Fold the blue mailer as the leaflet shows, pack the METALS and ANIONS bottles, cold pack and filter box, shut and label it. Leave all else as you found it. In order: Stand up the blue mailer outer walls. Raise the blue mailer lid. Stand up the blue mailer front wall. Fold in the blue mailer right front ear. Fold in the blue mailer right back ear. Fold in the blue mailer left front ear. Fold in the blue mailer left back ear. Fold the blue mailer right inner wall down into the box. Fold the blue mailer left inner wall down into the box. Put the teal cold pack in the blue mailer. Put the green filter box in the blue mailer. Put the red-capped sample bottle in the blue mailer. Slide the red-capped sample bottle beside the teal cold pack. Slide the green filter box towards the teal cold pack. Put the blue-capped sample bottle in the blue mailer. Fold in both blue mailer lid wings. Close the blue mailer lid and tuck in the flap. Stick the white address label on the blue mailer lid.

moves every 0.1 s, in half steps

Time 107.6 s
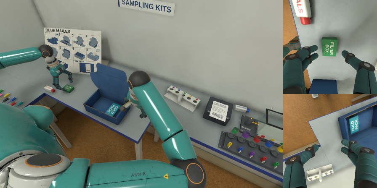C546 R492643358490597524430476567059t500461645i512538647m488537646e527606279 L377669431513599493546500589062t500540646i512461647m488461646e305608396

R521494486
hold
R500500500499500502500
hold
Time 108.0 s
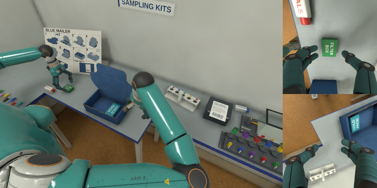C546 R494643357489596524431475568059t500461645i512538647m488537646e527605275 L376670431513599493546500589062t500540646i512461647m488461646e305608396

R500500500500500500500
hold
L500504500
L500508500
L500510500500498500500
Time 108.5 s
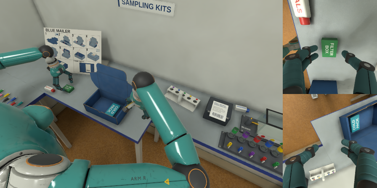C546 R494643357489596524431475568059t500461645i512538647m488537646e527605275 L377670431513599493546500589062t500540646i512461647m488461646e305609396

L501510498
L501510498
L500510500
L500510500
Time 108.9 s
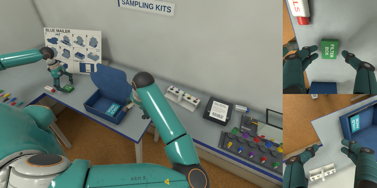C546 R494643357489596524431475568059t500461645i512538647m488537646e527605276 L377673431513599493545500589062t500540646i512461647m488461646e305610396

L501510498
L501510498
L500510500
L500510500500498500500
